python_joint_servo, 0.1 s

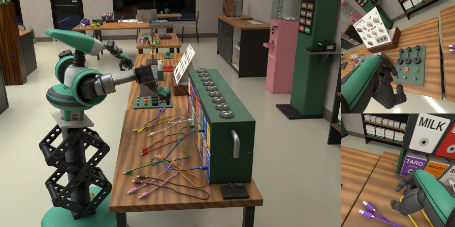R joints 110 16 -115 92 -128 65 -46, 614 21 113, 27 34 -90, 83 -56 4, 12, tips 15 27 124, 15 66 125, 7 43 74, -10 40 66, -21 39 60. L joints 132 85 -104 123 76 -80 49, 468 332 263, 1 0 -100, -99 -17 -1, 12, tips 18 -28 106, 17 -67 107, 6 -43 75, -10 -40 67, -22 -39 59. Torso joints 226. Base. Camera -422 -1988 875, 44 82 -36, 88 -48 -2
right.servo_j([1.926, 0.288, -2.004, 1.599, -2.241, 1.140, -0.807])
right.gripper.move(0.012)
right.move_thumb(0.015, 0.027, 0.124)
right.move_index(0.015, 0.066, 0.125)
right.move_middle(0.007, 0.043, 0.074)
right.move_ring(-0.010, 0.040, 0.066)
right.move_little(-0.021, 0.039, 0.060)
left.servo_j([2.303, 1.482, -1.809, 2.155, 1.319, -1.392, 0.847])
left.gripper.move(0.012)
left.move_thumb(0.018, -0.028, 0.106)
left.move_index(0.017, -0.067, 0.107)
left.move_middle(0.006, -0.043, 0.075)
left.move_ring(-0.010, -0.040, 0.067)
left.move_little(-0.022, -0.039, 0.059)
torso.move(0.226)
base.move(0.000, 0.000, 0.000)

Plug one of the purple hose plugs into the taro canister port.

right.servo_j([1.837, 0.168, -2.015, 1.498, -2.320, 1.135, -0.708])
right.gripper.move(0.013)
right.move_thumb(0.015, 0.027, 0.125)
right.move_middle(0.007, 0.043, 0.073)
right.move_little(-0.021, 0.039, 0.059)
left.gripper.move(0.013)
left.move_middle(0.006, -0.043, 0.074)
left.move_little(-0.021, -0.039, 0.059)
